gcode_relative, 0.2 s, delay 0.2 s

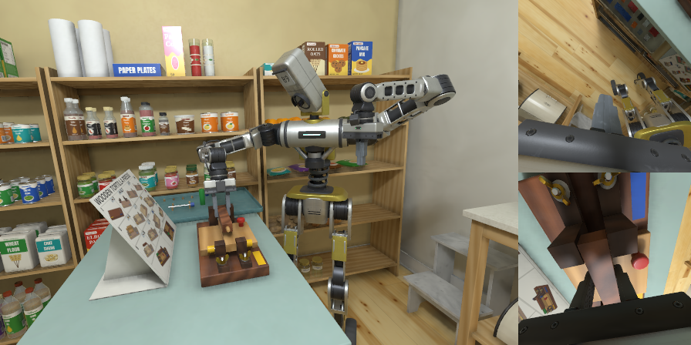R 476 -260 108, 22 15 -96, -57 82 0, 32. L 380 200 288, 0 0 -100, -48 -88 0, 0. Base. Camera 1285 192 439, -92 -35 -20, -34 94 -4

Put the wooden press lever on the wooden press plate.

T1 G91 G1 X-0.3 Y-0.1 Z-0.7 A0.0 B0.0 C0.0 S0.4
